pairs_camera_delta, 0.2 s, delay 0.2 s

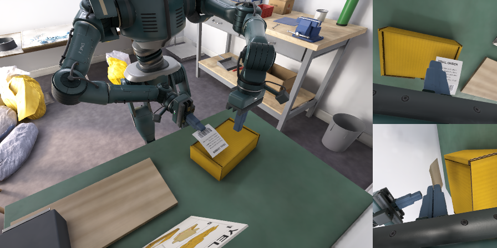R 48 15 663, 66 62 -42, -12 64 76, 0. L 154 8 601, -8 80 60, -72 37 -58, 0. Base. Camera 580, -1 -74 -67

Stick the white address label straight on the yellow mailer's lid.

R: position x=+36 y=-18 z=+24 rotation rx=+0.2 ry=-0.9 rz=-0.5 grip=-1 | L: position x=-8 y=+12 z=+20 rotation rx=+4.4 ry=+3.0 rz=-3.7 | base forward=+0 left=+0 turn_left=+0.0
